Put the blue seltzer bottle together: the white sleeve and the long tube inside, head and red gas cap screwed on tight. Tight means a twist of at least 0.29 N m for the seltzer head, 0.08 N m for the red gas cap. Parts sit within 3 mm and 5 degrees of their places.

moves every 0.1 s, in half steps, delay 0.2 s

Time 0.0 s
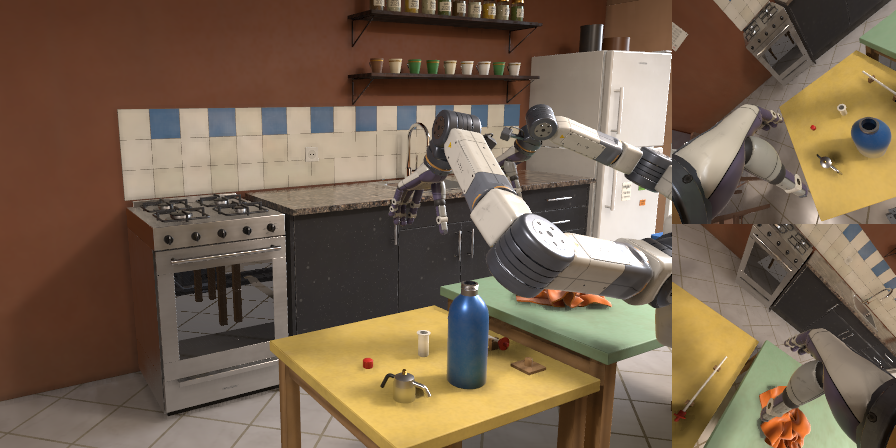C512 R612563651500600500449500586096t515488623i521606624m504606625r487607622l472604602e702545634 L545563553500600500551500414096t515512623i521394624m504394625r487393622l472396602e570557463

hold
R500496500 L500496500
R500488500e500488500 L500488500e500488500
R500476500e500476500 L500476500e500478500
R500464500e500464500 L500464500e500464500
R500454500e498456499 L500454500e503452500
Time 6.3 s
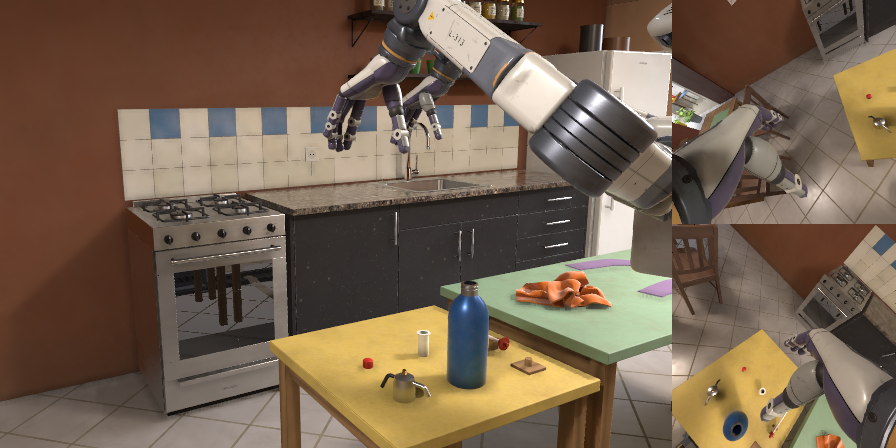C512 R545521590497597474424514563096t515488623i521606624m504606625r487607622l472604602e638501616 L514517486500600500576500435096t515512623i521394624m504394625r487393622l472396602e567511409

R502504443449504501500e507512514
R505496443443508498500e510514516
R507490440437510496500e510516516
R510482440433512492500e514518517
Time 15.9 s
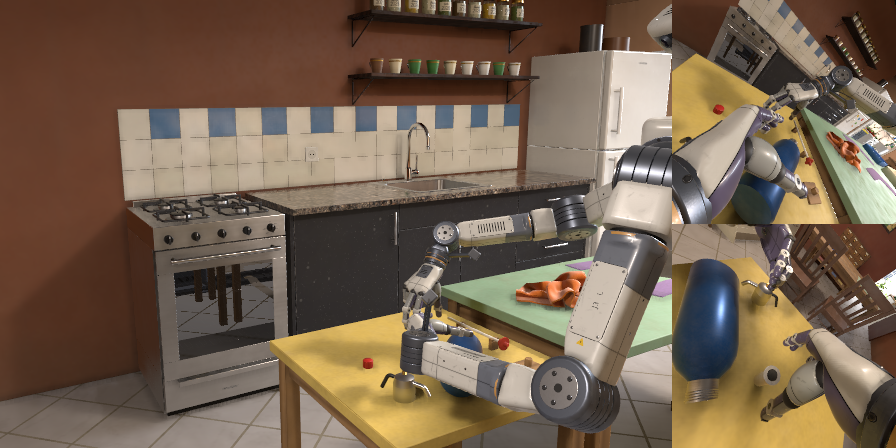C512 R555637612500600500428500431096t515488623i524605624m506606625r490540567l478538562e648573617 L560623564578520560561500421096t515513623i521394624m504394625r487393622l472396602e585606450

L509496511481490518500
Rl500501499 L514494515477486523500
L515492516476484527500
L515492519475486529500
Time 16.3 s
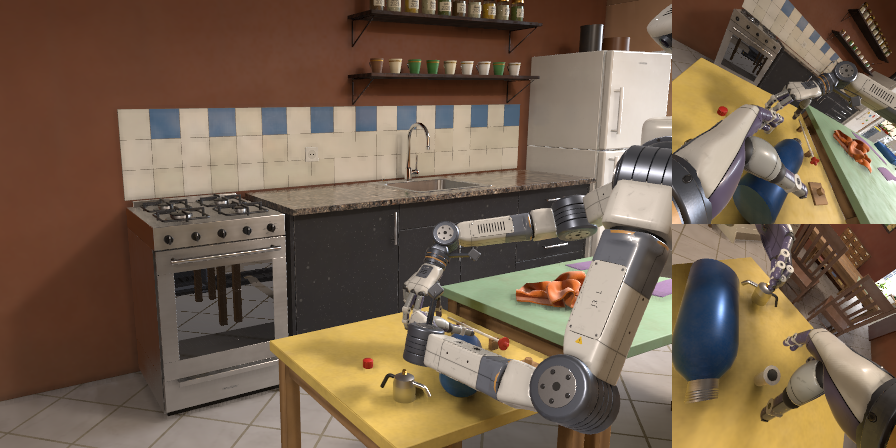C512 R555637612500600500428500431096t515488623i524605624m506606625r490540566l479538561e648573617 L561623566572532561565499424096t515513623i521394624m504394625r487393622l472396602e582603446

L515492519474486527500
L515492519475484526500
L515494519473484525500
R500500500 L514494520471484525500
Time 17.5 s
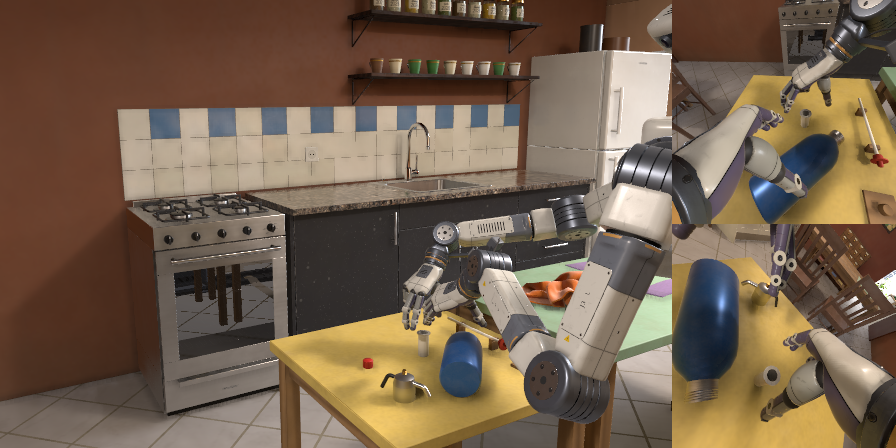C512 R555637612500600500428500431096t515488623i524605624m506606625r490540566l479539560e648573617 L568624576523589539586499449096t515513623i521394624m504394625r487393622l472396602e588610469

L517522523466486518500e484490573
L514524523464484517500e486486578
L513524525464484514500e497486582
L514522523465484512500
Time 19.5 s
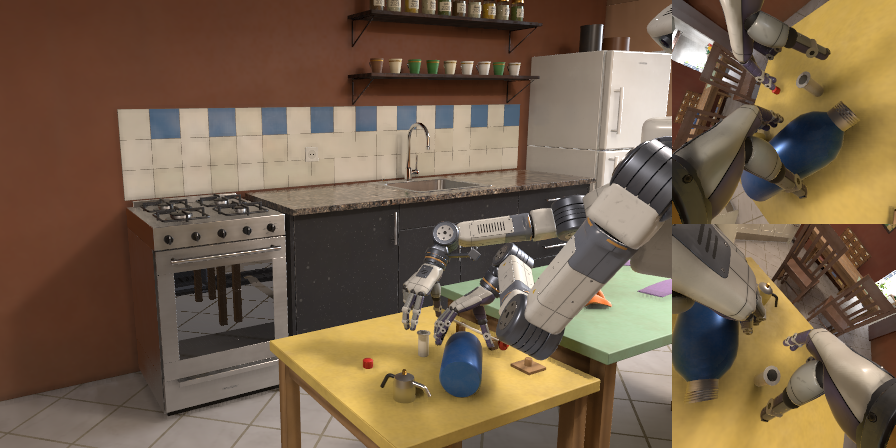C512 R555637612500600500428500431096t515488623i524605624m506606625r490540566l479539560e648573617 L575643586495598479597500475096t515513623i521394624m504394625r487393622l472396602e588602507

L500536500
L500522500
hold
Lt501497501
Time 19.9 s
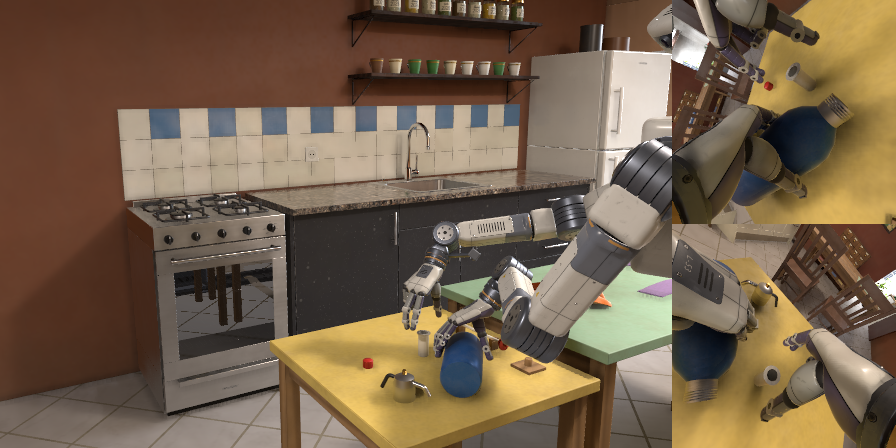C512 R555637612500600500428500431096t515488623i524605624m506606625r490540566l479539560e648573617 L575651586495598479597499475096t515514622i521394624m504394625r487393622l472396602e589603507

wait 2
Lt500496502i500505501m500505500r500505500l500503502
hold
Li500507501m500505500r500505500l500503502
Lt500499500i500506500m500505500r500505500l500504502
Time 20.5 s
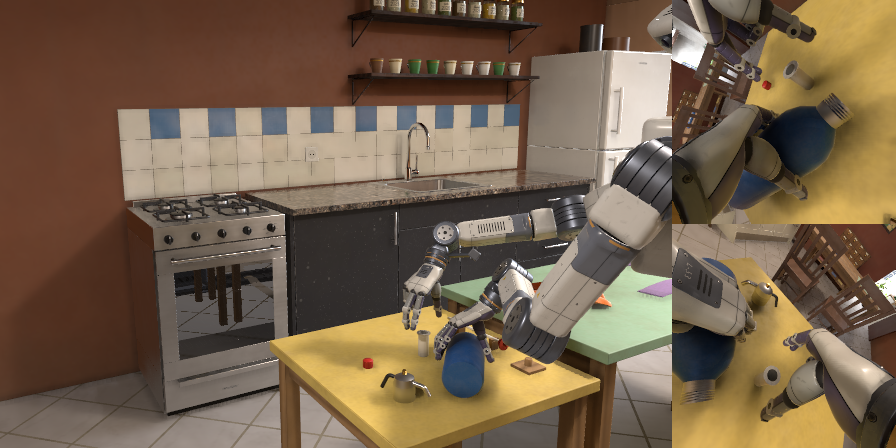C512 R555637612500600500428500431096t515488623i524605624m506606625r490540566l479539560e648573617 L575651586495598479597499475096t515513623i521397625m504396625r488396622l472397603e589603507

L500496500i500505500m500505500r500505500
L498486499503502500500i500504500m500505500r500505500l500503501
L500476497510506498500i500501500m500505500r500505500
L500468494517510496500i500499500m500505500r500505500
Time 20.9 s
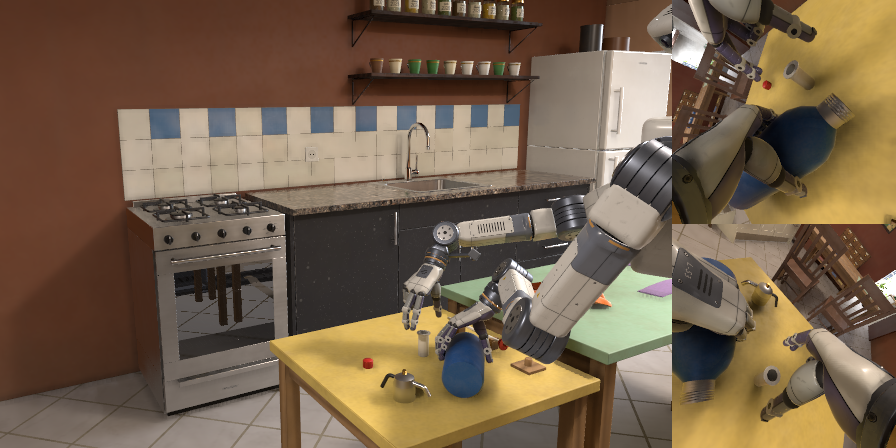C512 R555637612500600500428500431096t515488623i524605624m506606625r490540566l479539560e648573617 L575650586495598480597500475093t515512623i521405625m504403625r488403622l472402606e589603506

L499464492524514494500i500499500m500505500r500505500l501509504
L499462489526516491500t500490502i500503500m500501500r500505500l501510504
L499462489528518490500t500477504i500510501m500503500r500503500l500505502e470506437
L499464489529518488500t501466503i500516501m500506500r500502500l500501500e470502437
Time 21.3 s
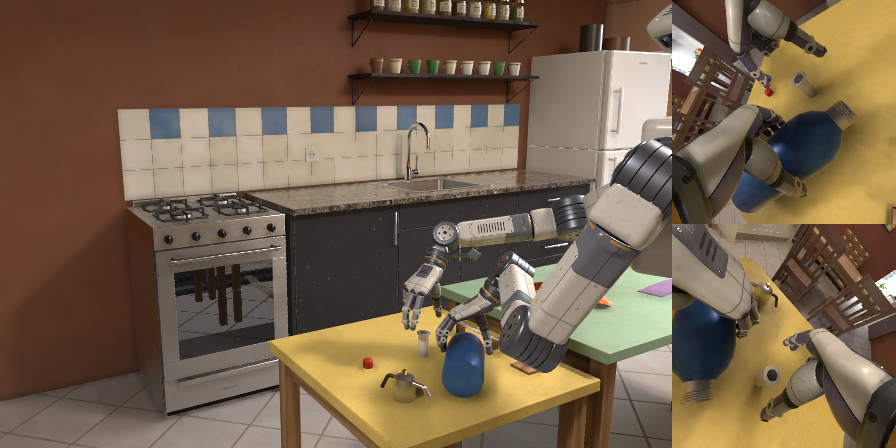C512 R555637612500600500428500431096t515488623i524605624m506606625r490540566l479539560e648573617 L574643585498600494594500467089t515510623i521405625m504408625r488409622l473409609e585605497

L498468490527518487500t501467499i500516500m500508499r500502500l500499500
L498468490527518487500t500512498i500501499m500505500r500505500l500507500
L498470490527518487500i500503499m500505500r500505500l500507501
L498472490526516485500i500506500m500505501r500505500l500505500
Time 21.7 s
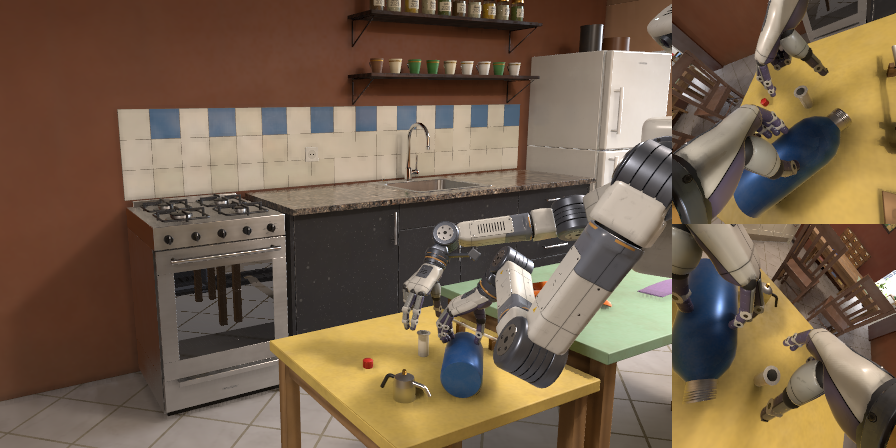C512 R555637612500600500428500431096t515488623i524605624m506606625r490540566l479539560e648573617 L575636584507599513589500455046t516479626i521421626m504415625r488412622l473412609e580606485

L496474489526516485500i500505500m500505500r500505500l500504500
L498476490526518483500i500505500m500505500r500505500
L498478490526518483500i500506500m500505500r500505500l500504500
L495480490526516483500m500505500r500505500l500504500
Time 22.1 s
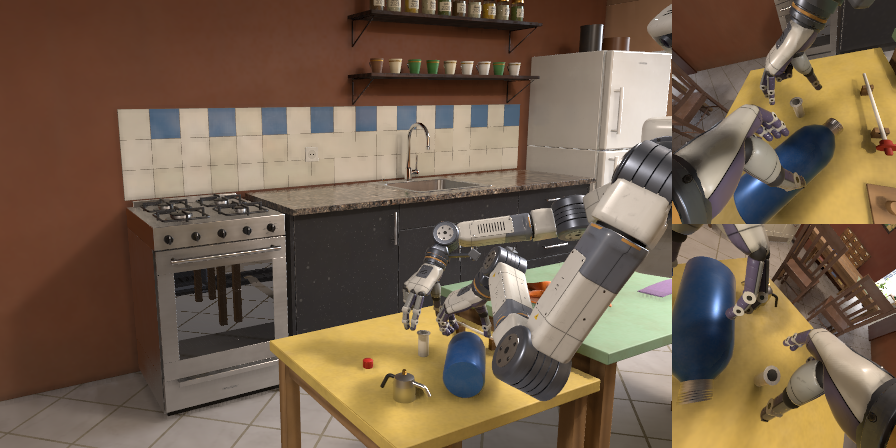C512 R555637612500600500428500431096t515488623i524605624m506606625r490540566l479539560e648573617 L575631582520594529583500444066t515504624i521425626m504421625r488419622l473419609e576605473

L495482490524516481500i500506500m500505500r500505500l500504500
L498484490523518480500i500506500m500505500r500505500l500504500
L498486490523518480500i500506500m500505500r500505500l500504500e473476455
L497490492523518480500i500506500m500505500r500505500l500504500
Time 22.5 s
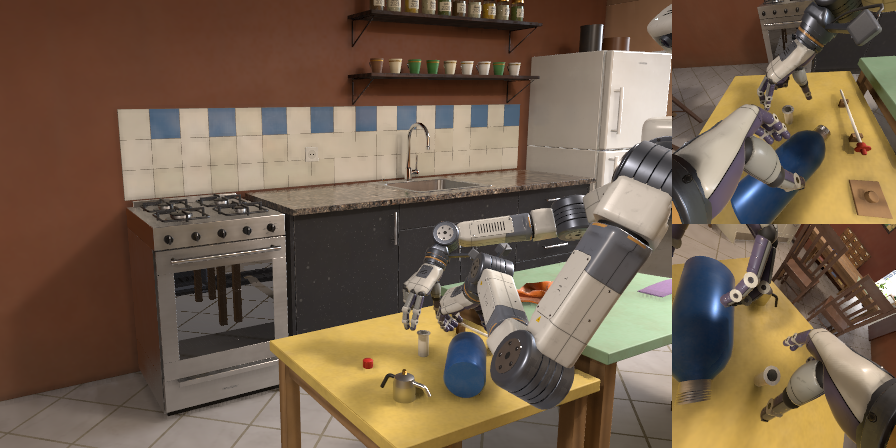C512 R555637612500600500428500431096t515488623i524605624m506606625r490540566l479539560e648573617 L575626581535584540576499435059t515504624i521432626m504427625r488425622l472424609e573602463

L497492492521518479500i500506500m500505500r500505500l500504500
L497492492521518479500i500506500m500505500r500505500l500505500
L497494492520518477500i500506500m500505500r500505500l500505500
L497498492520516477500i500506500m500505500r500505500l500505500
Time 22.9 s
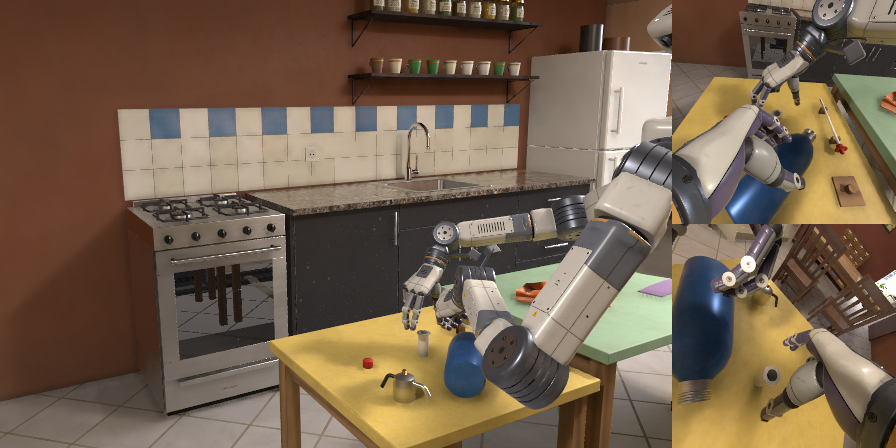C512 R555637612500600500428500431096t515488623i524605624m506606625r490540566l479539560e648573617 L575624579552572546567500426052t515504624i521440626m504433625r488431622l472429609e567596456

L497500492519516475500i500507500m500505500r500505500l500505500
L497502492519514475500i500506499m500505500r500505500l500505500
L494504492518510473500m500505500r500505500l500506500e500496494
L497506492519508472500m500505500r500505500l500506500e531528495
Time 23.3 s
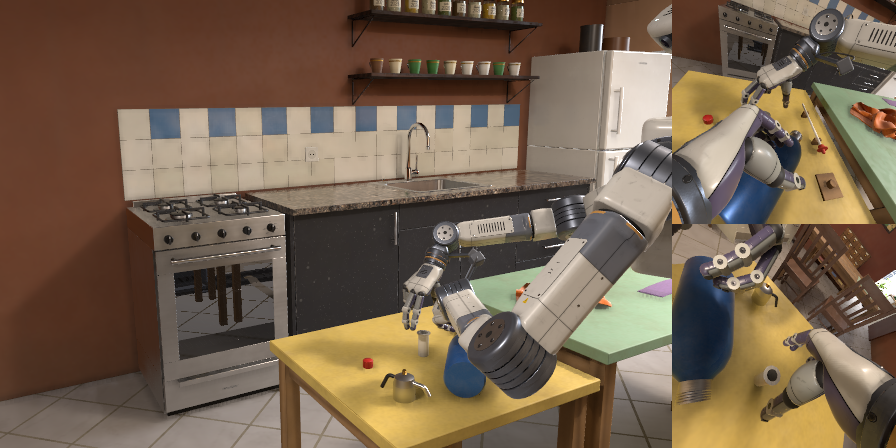C512 R555637612500600500428500431096t515488623i524605624m506606625r490540566l479539560e648573617 L575623578568555548558500419045t515504624i521448626m504439625r488438622l472436609e560590453

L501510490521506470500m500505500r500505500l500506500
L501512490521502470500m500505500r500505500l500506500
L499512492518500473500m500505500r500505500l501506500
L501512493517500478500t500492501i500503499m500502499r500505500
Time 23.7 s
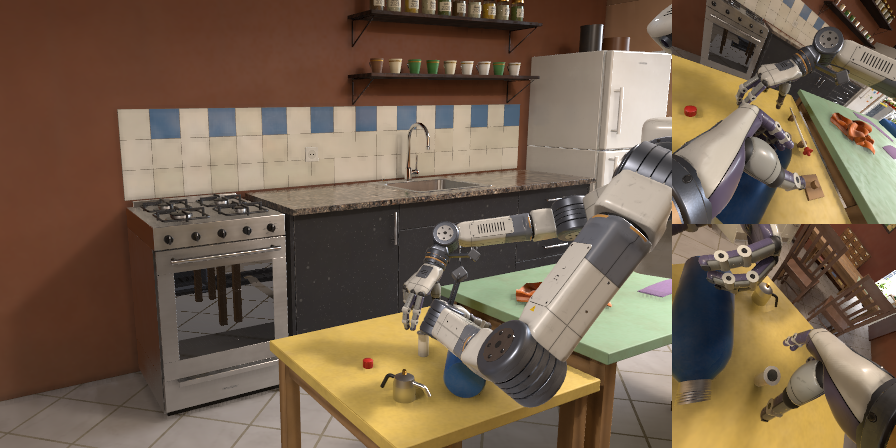C512 R555637612500600500428500431096t515488623i524605624m506606625r490540566l479539560e648573617 L575624576579534551555499416041t515504624i521449625m504445625r488444622l472443610e569597452

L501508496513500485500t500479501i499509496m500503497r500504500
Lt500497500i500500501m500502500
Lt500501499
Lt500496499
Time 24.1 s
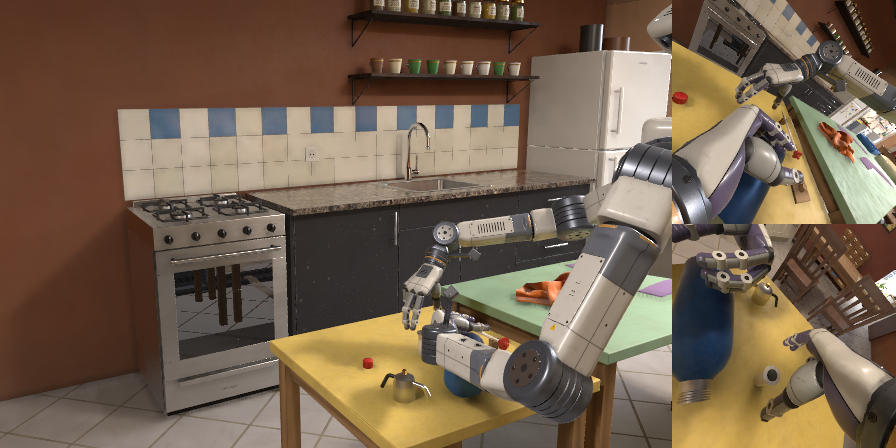C512 R555637612500600500428500431096t515488623i524605624m506606625r490540566l479539560e648573617 L575625575582521554555500417023t515490626i520455623m504449624r488449622l473447609e576602453

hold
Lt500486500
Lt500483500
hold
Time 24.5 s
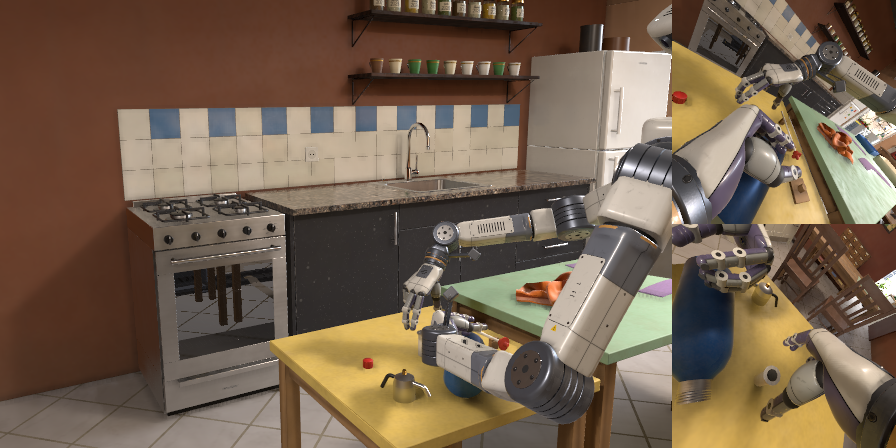C512 R555637612500600500428500431096t515488623i524605624m506606625r490540566l479539560e648573617 L575625575582521554555500417022t515487625i521450626m504450625r488449622l473447609e576602453

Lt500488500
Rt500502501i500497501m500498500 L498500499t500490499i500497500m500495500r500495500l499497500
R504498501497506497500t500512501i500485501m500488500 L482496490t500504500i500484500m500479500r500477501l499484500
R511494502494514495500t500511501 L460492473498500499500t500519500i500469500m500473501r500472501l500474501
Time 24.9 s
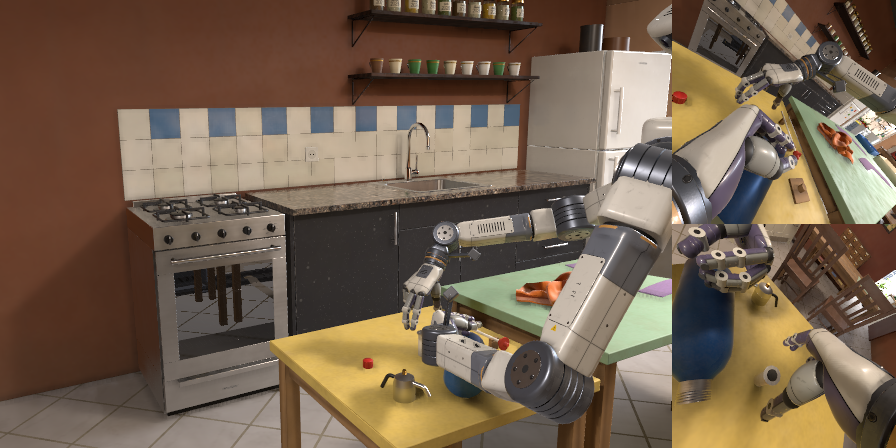C512 R555637612500600500428500431096t515488623i524605624m506606625r490540566l479539560e648573617 L575625575582521554555500416006t515470625i521450626m504449625r488448622l473447609e576602453

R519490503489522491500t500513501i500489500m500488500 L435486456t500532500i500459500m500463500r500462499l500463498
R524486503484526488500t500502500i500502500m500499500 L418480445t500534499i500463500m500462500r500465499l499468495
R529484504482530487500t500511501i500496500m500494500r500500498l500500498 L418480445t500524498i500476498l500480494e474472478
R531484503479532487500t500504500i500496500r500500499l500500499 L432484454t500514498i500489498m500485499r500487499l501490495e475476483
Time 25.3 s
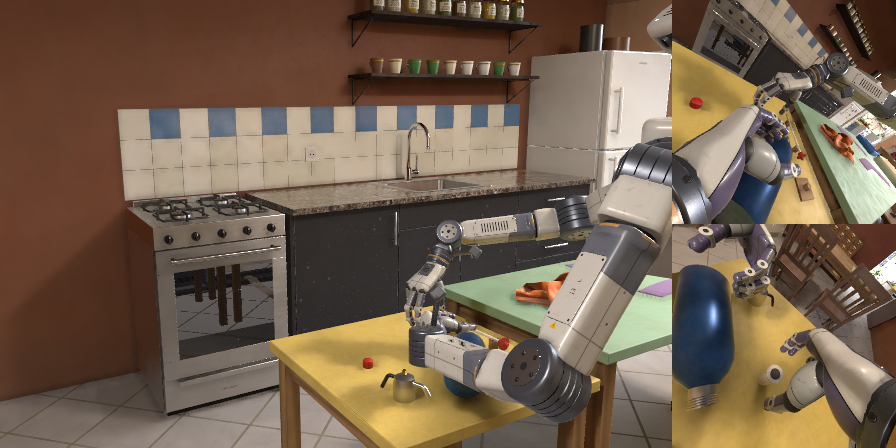C512 R558635613505600493420500441075t515502625i524591626m506593625r490540566l479539560e652573620 L564623568582521554555499417075t515498625i521408627m504409626r488407623l471408608e573599450

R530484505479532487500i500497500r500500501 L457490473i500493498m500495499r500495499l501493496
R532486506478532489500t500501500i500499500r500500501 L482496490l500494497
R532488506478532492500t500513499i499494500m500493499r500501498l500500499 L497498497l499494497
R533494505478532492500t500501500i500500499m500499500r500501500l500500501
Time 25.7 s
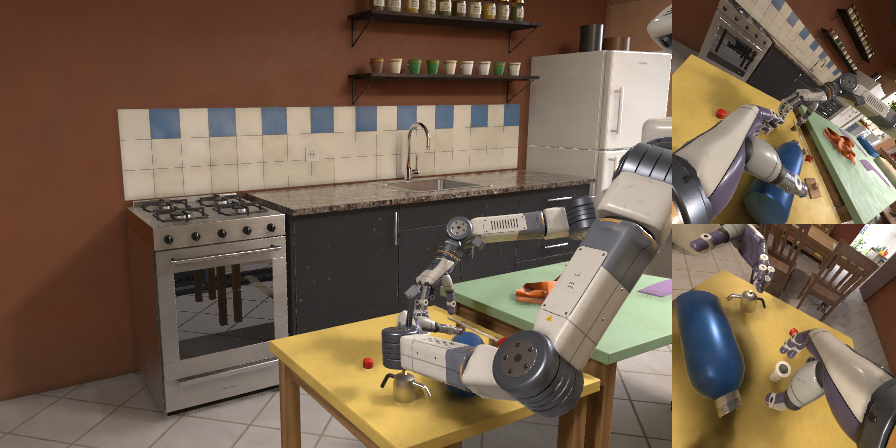C512 R565632613510597477408500460067t515506625i524588626m506589625r490540566l478539559e660574624 L554620562582521554555499417096t515512623i521395624m504394625r487394621l473399604e570596447

R533500505478532494500t500497499r500500501
R534508503478532494500i500503500
R533516505477532496500
R533522505476532497500t500499500
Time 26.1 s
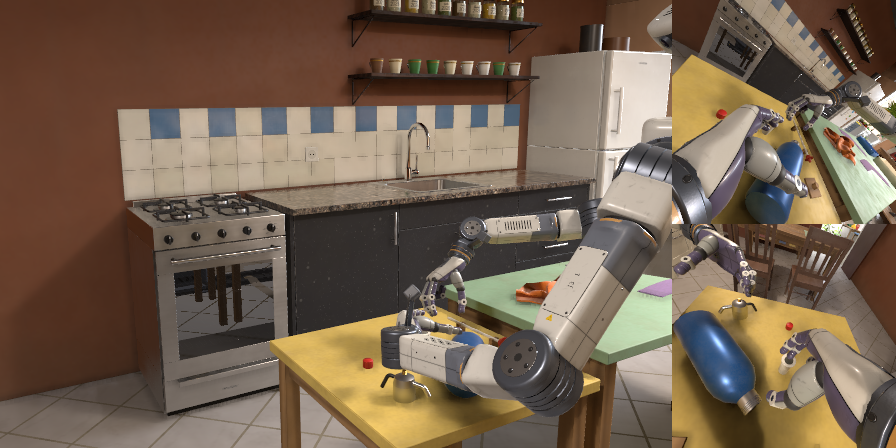C512 R571631613507592461402500481065t515507624i524588625m506587625r490540566l478539560e671577626 L554620561582521554555499416096t515512623i521395624m504394625r487393621l472396602e570596447

R533526505476532497500
R534524503476532500500e557516499
R534524503477532502500
R536526505477532502500
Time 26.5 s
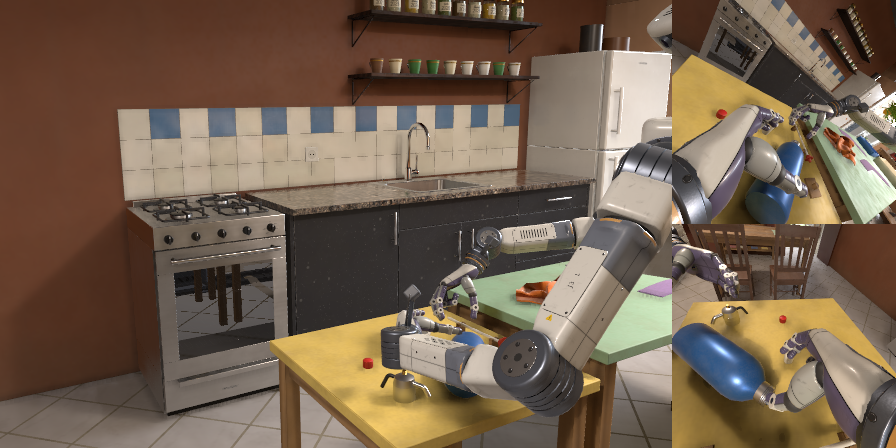C512 R577635613498584446400500503066t515506624i523587626m506587625r490540566l478539560e681581626 L554620561582521554555499417096t515512623i521395624m504394625r487393621l472396602e570596447

R530522502482526503500
R524518503485522502500
R514510502490514502500
R506506500
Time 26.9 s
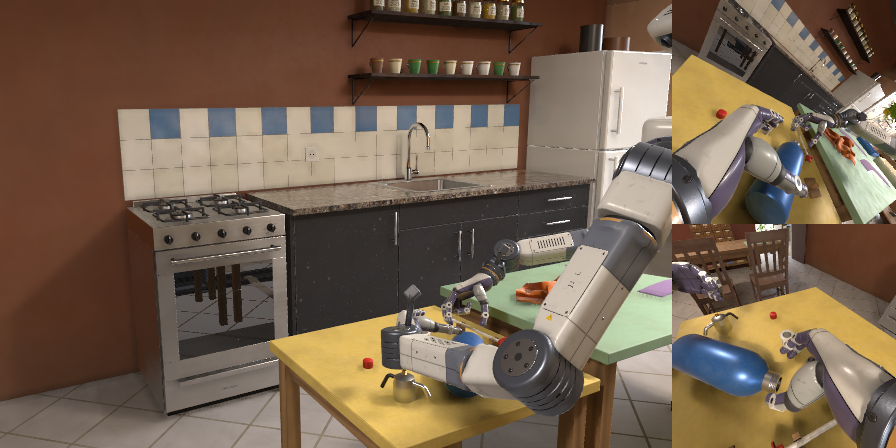C512 R583639614485576437403500522066t515506624i523587626m506587625r490540566l478539560e692585624 L554620561582521554555499417096t515512623i521395624m504394625r487393621l472396602e570596447

hold
hold
hold
hold
hold
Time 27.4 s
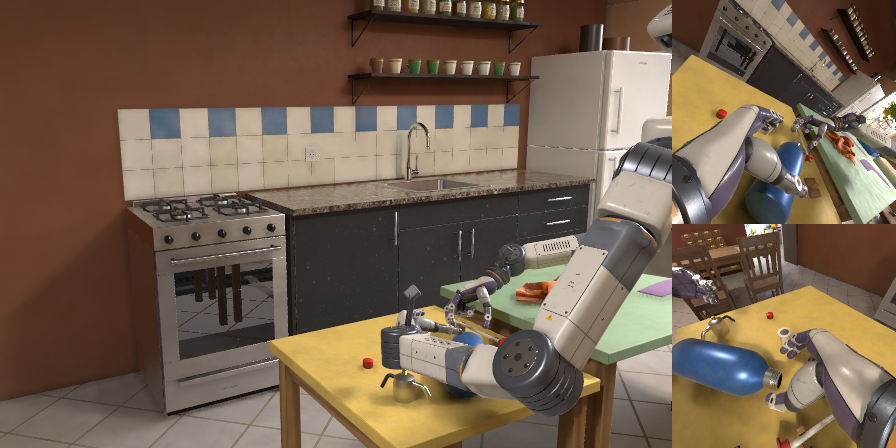C512 R584640613484575436403500525066t515506624i523587626m506587625r490540566l478539560e693585623 L554620561582521554555499416096t515512623i521395624m504394625r487393621l472396602e570596447

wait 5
R500512494
R498524487
R496532483
R496532483
R496532483
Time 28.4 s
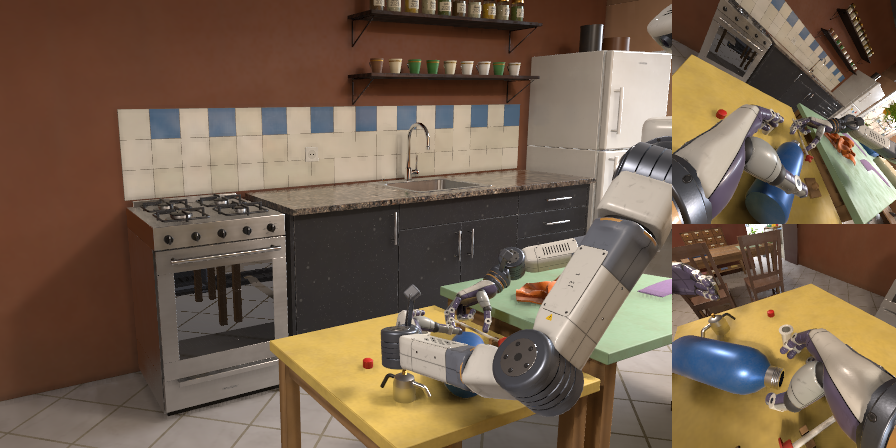C512 R583644612484575436403500525066t515506624i523587626m506587625r490540566l478539560e692587622 L554620561582521554555499416096t515512623i521395624m504394625r487393621l472396602e570596447

R496530486
R498518490
hold
hold
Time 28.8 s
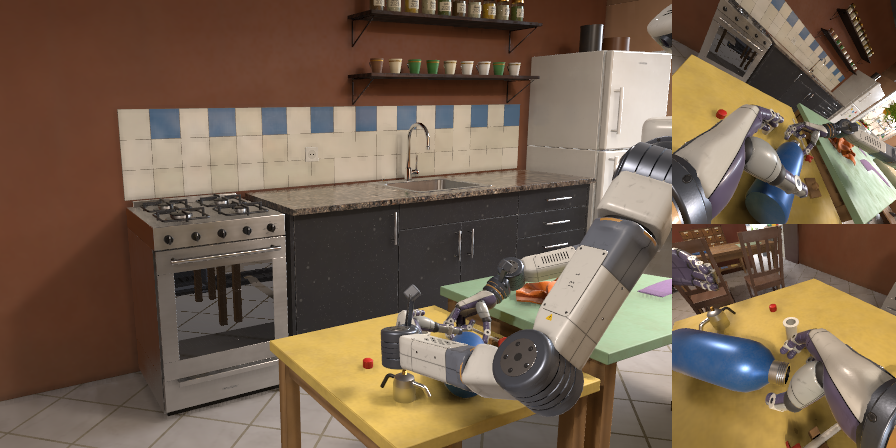C512 R582649609484575435403500525066t515506624i523587626m506587625r490540566l478539560e690590619 L554620561582521554555499416096t515512623i521395624m504394625r487393621l472396602e570596447

hold
Rt500503500i500498500m500498500
Rt500506500i500496500m500495500
Ri500496500
Rt500505500i500495500m500495500
Rt500504500i500495500m500495500
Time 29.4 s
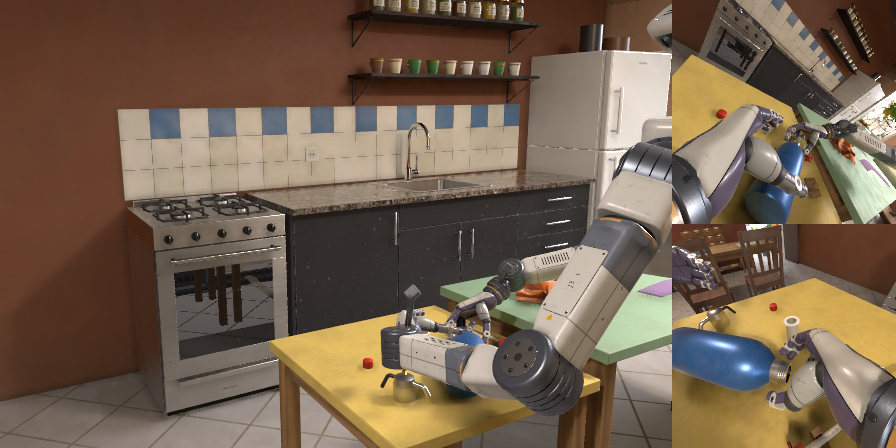C512 R583649609484575436403500525058t515511624i523584626m506583625r490540566l478539560e691590619 L554620561582521554555499416096t515512623i521395624m504394625r487393621l472396602e570596447

Rt500504500i500495500m500495500
Rt500504500i500495500m500495500
Rt500504500i500495500m500495500
Rt500504500i500495500m500495500
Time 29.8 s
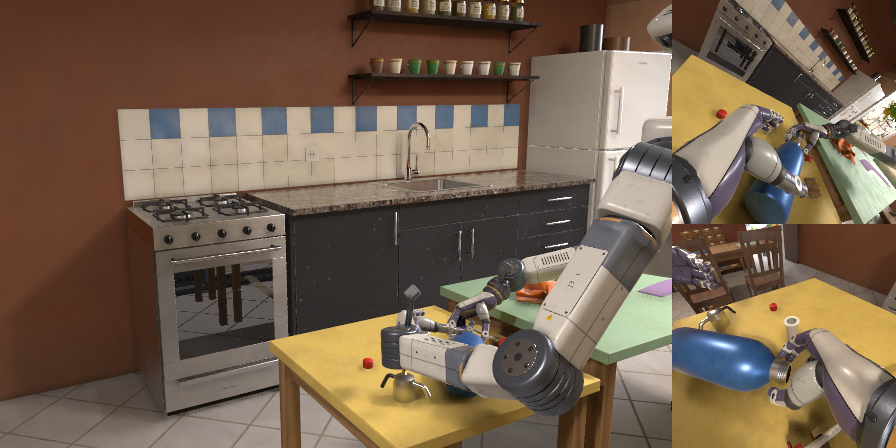C512 R583649609484575436403500525047t515515624i523578626m506578625r490540566l478539560e691590619 L554620561582521554555499416096t515512623i521395624m504394625r487393621l472396602e570596447

Rt500504500i500495500m500495500
Rt500504500i500495500m500495500
Rt500504500i500495500m500495500
Rt500504500i500494500m501500500
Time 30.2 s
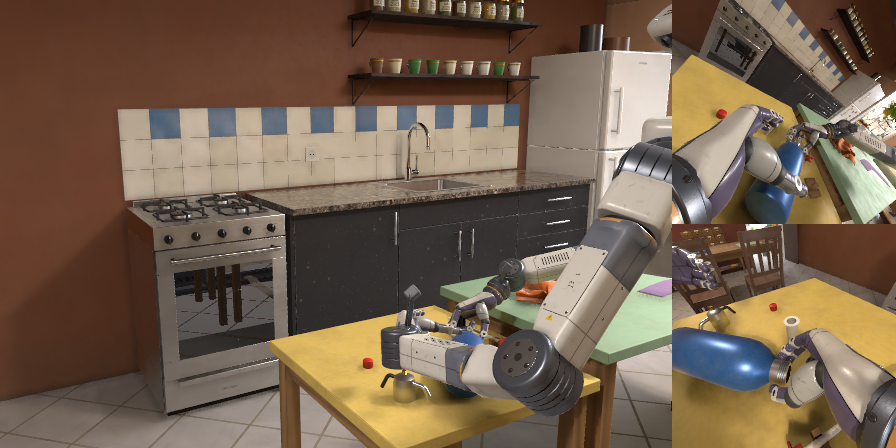C512 R583649609484575436403500525037t515520624i523572626m506572626r490540566l478539560e691590619 L554620561582521554555499416096t515512623i521395624m504394625r487393621l472396602e570596447

R500500500t499500500i500497500
Rt500508499i500496499m500495499r500500499l501500499
Rt501519495i499491497m499489496r500500497l501500497
Rt503530491i498485496m499485495
R500494500503500500500i498485496r500500497l501500497
R500484497506500500500t503529491i499484496m500485495r500500497l501500497
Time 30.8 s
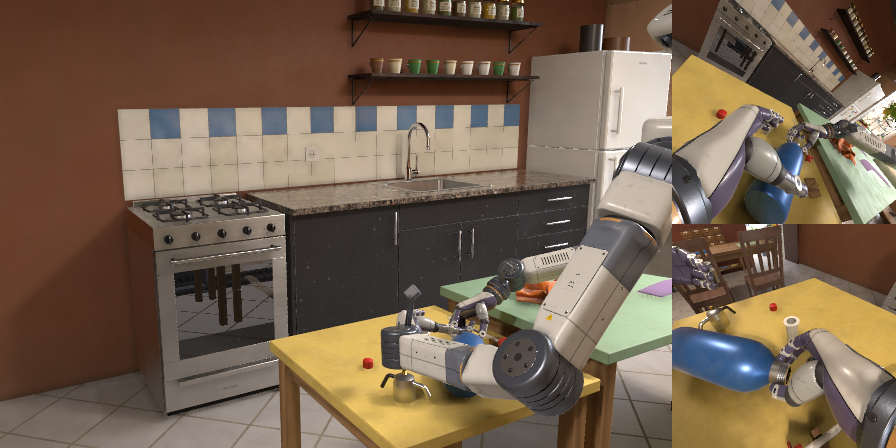C512 R582649609484575436403500525031t515523624i523569625m506569625r490540565l479539558e690590619 L554620561582521554555499416096t515512623i521395624m504394625r487393621l472396602e570596447

R500476497508500499500r500500497
R498474499511500499500r500500497l500500498
R498472499513500498500t503530490r500500497l500500498
R498468499514500496500
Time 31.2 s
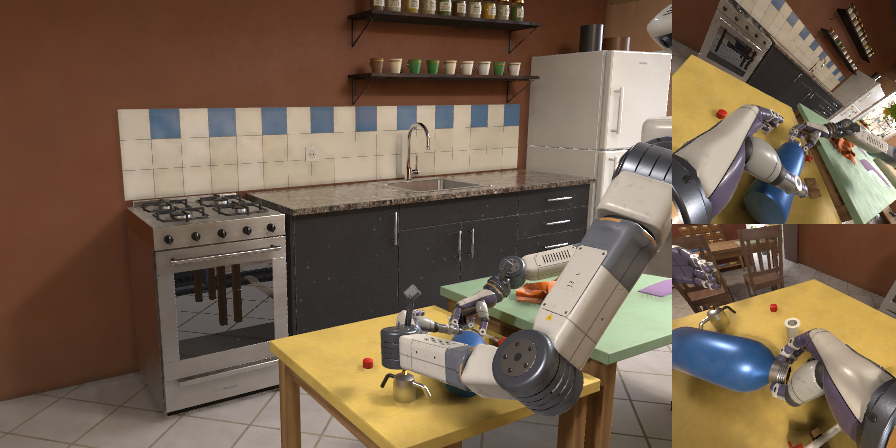C512 R582647608484577439403500525030t515523624i524568625m507568625r490540561l479539555e692587622 L554620561582521554555499416096t515512623i521395624m504394625r487393621l472396602e570596447

R498462499517500496500r500501497l500501498e503466527
R500460494518500494500
R500460494518500494500
R498464493518500494500
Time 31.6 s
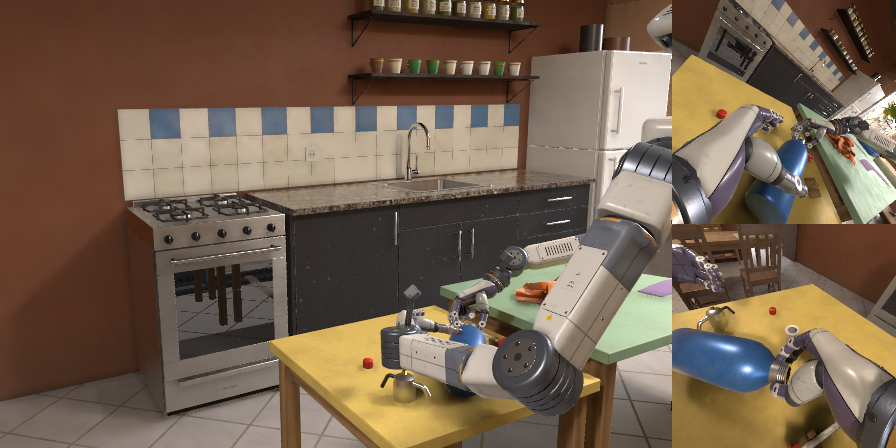C512 R582641608486584447403500525030t515523624i525568626m507568625r490540558l479540553e693582626 L554620561582521554555499416096t515512623i521395624m504394625r487393621l472396602e570596447

R500474497513500498500i497485495r499501499l500501499
hold
hold
Rr500502499l500501500
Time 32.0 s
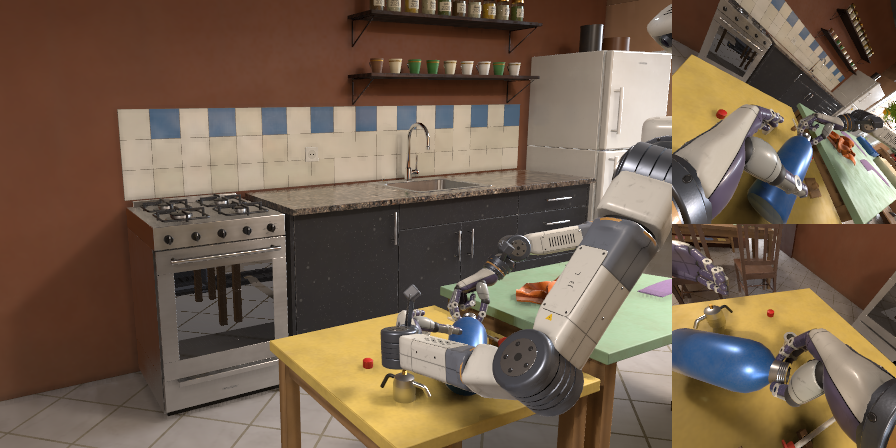C512 R582635607488589456403500525030t515523624i524568625m507568625r490541557l478541551e693579628 L554620561582521554555499416096t515512623i521395624m504394625r487393621l472396602e570596447

hold
hold
hold
hold
hold
hold
hold
R500498500
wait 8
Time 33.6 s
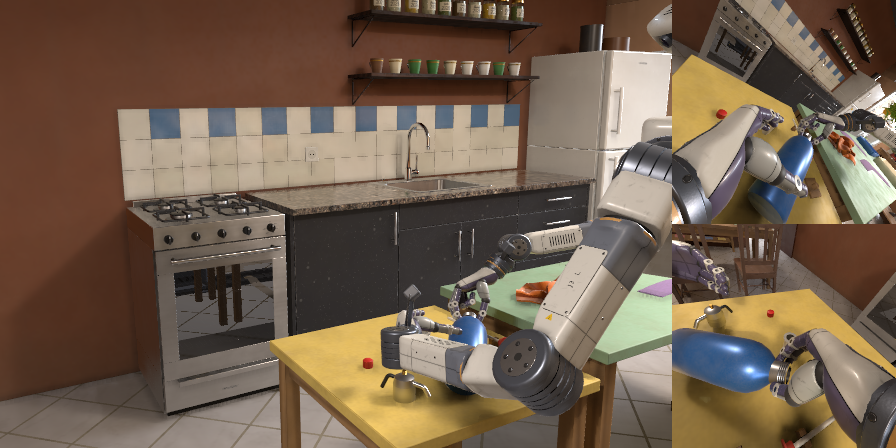C512 R582635607488589456403500525030t515523624i523568625m507568625r490543556l478542551e693579628 L554620561582521554555499416096t515512623i521395624m504394625r487393621l472396602e570596447

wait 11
R500496500501500498500
R498482496510500498500
R496464489520500496500
R496448483527500494500 L500500500
R496440480531500492500
R494440476533500492500
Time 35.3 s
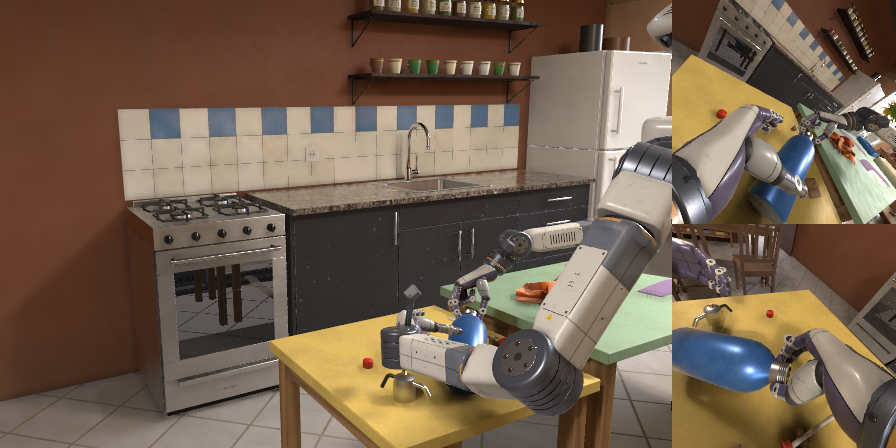C512 R582631606491593464403500525030t515523624i523568625m507568625r490543556l478542551e691578629 L554620562582521554555499416096t515512623i521395624m504394625r487393621l472396602e570596447

R493444475535500490500
R492448472535500490500e451484505
R492450472533500492500e446482504
R491454468533498492500
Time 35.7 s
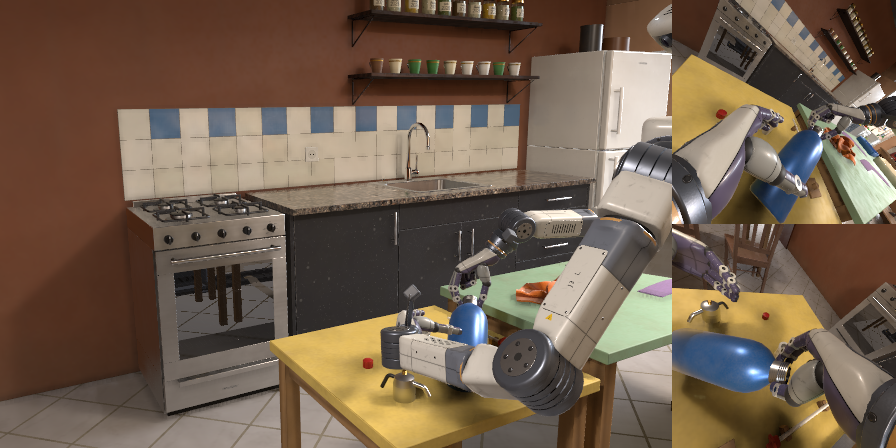C512 R581620602496599486403500525030t515523624i523568625m507568625r490543556l478542551e684575630 L554620562582521554555499416096t515512623i521395624m504394625r487393621l472396602e570596447

R490458465532498491500
R489460464533496492500
R488464465533496492500
R486468464533492492500
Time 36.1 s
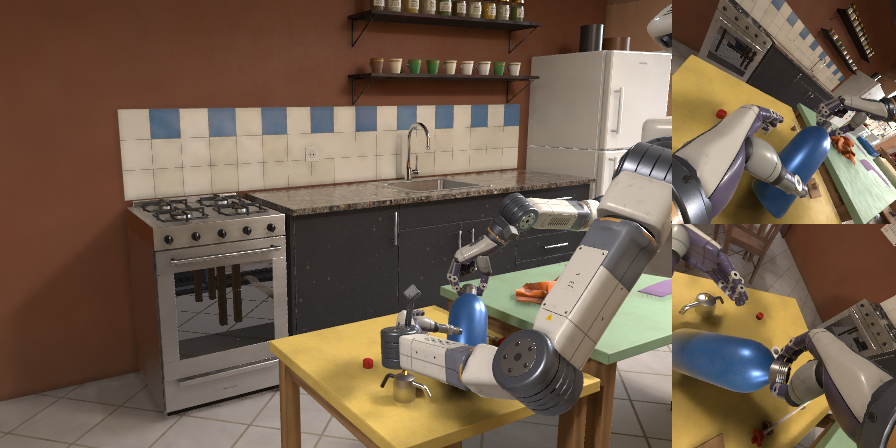C512 R579611597502600509403500524030t516523624i523568625m507568625r490543556l478542551e672573629 L554620562582521554555499416096t515512623i521395624m504394625r487393621l472396602e570596447

R485474463532490494500
R485478463532488494500
R485482463531486495500
R487484463531484495500
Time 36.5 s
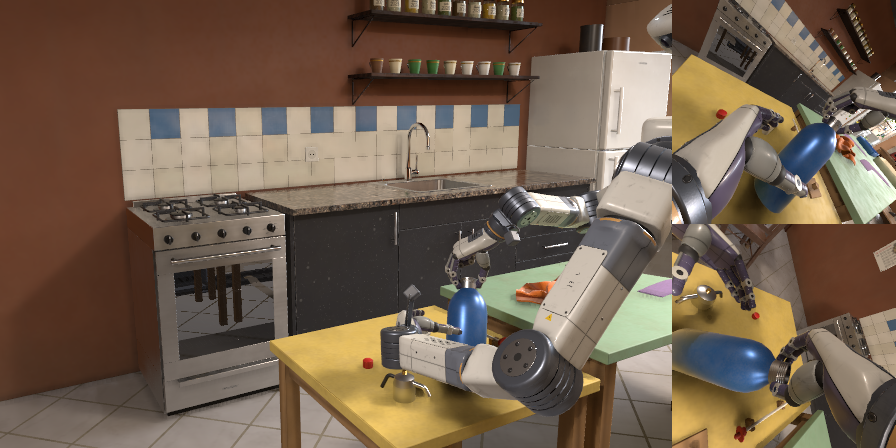C512 R577606591506595531402500519030t516523624i523568625m507568625r490543556l478542551e659570625 L554620562582521554555499416096t515512623i521395624m504394625r487393621l472396602e570596447

R490488462530484497500
R493492462530484497500
R496494462530484499500
R500498463528484501500e462486480
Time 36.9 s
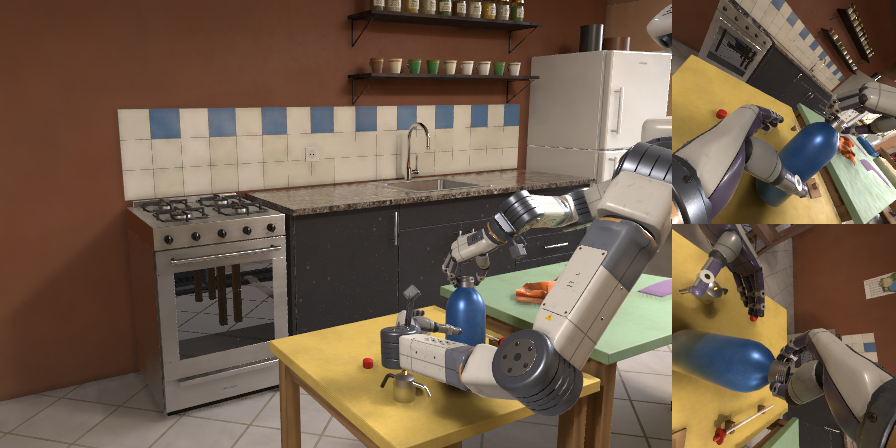C512 R574603584504586551400500508030t516523624i523568625m507568625r490543556l478542551e648568621 L554620562582521554555499416096t515512623i521395624m504394625r487393621l472396602e570596447

R502500464527484500500
R503502469523486498500
R505502473518486500500
R504506480514488502500
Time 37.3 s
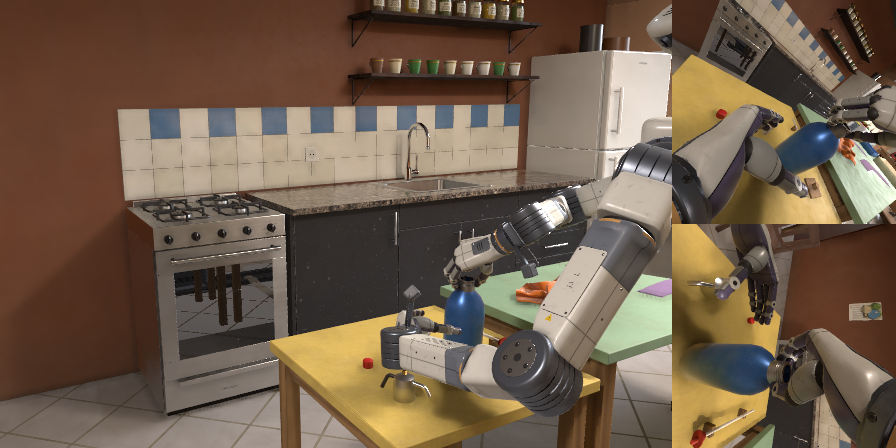C512 R574603578498574567400500498030t516523624i523568625m507568625r490543556l478542551e642566617 L554620562582521554555499416096t515512623i521395624m504394625r487393621l472396602e570596447

R505508485511492502500
R502506491507496501500
hold
hold
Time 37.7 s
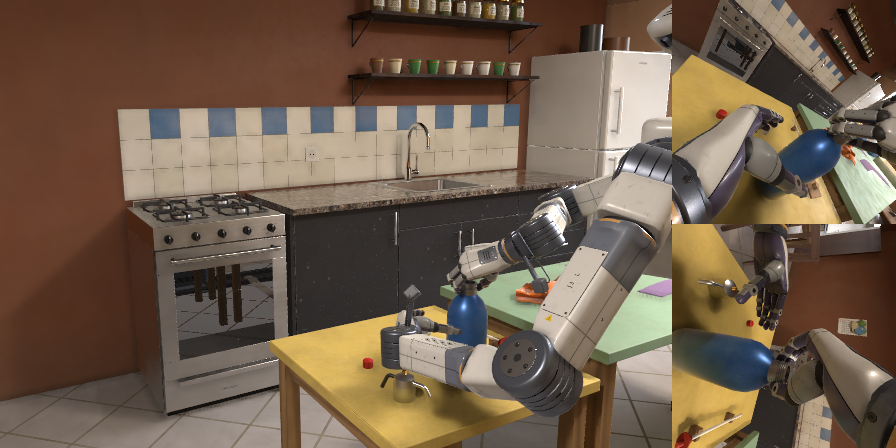C512 R574604574493568573400500491030t516523624i523569625m507568626r490543556l478542551e640566615 L554620562582521554555499416096t515512623i521395624m504394625r487393621l472396602e570596447

hold
hold
hold
hold
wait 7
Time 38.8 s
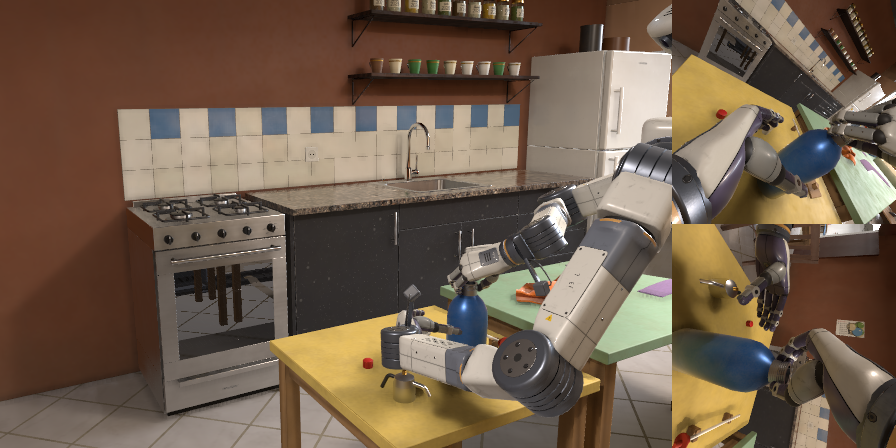C512 R574604574493567574400500490030t516523624i524569625m506568626r490543556l478542551e640566615 L554620562582521554555499416096t515512623i521395624m504394625r487393621l472396602e570596447

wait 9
Rt501529490m499486494
hold
hold
hold
hold
hold
hold
Rt501527491i499486496
R502502501t500514497i499493499m500493498
Rt500499500i499500500m500501500
Rt500498500i500502500m500502500
R500498500500498500500t500496500i500504500m500504500
R502476501496494499500t500490500i500511500m500512499r500498502l500499502
R499452504487490497500t500479500i500524499m500525498r500499504
R494448519480484496500t500483500m500525497r500498507l501498505
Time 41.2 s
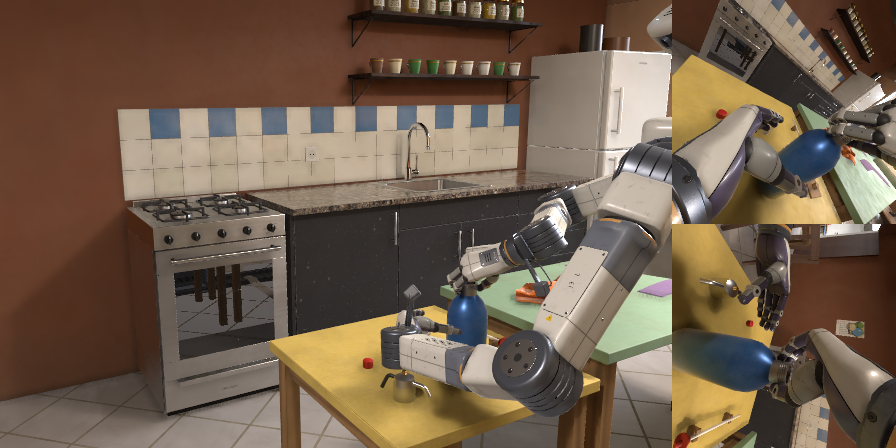C512 R574604574492567573401500489037t515520624i523573626m506572626r490543556l478542551e640565616 L554620561582521554555499416096t515512623i521395624m504394625r487393621l472396602e570596447

R487460534474480496500i500511500m500512500l501499503
R478478550471478494500i501500500m500500501r500500504e564470558
R472490560468476491500r500500502l501499503e571472556
R468498567467476490500i500498500m500497500r500500502e569474549
